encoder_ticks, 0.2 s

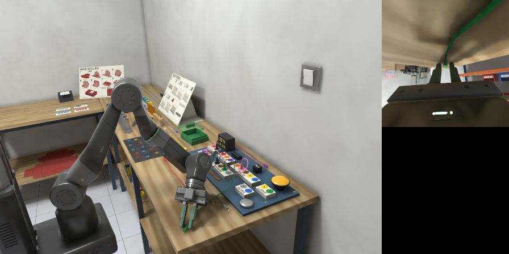R joints 21 44 96 -45 74 -36, 375 -333 815, -57 -51 -64, 66 -75 0, 20. Torso joints 314. Base. Camera 52 -1012 1483, 44 81 -38, 87 -49 -6
2287,2549,3141,1537,2895,1638,20,314,0,0,2048

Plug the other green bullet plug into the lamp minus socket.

2290,2551,3143,1534,2890,1639,20,314,0,0,2048
